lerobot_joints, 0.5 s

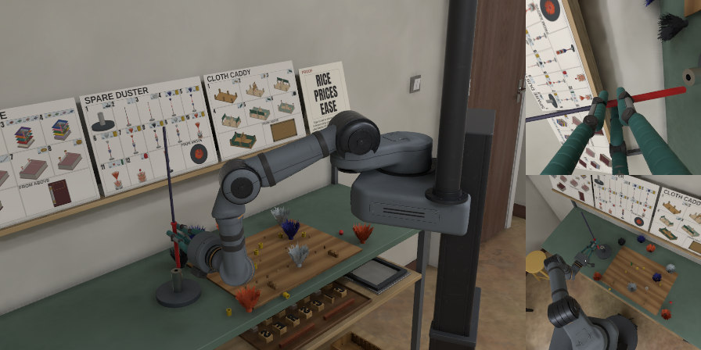R joints -49 14 100 84 -156 112 27, 673 158 226, 90 -43 0, -22 -44 -87, 19. Torso joints 987. Base. Camera -136 1270 888, 40 -85 -35, -91 -41 -4
{"j1.pos": -48.6, "j2.pos": 13.8, "j3.pos": 99.8, "j4.pos": 84.3, "j5.pos": -156.0, "j6.pos": 112.3, "j7.pos": 27.2, "grip.pos": 14, "t1.pos": 987.0, "forward.pos": 0.0, "left.pos": 0.0, "turn_left.pos": 0.0}

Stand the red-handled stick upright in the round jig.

{"j1.pos": -49.2, "j2.pos": 19.2, "j3.pos": 103.1, "j4.pos": 77.5, "j5.pos": -159.7, "j6.pos": 109.9, "j7.pos": 25.4, "grip.pos": 0, "t1.pos": 988.0, "forward.pos": 0.1, "left.pos": 0.0, "turn_left.pos": 0.0}
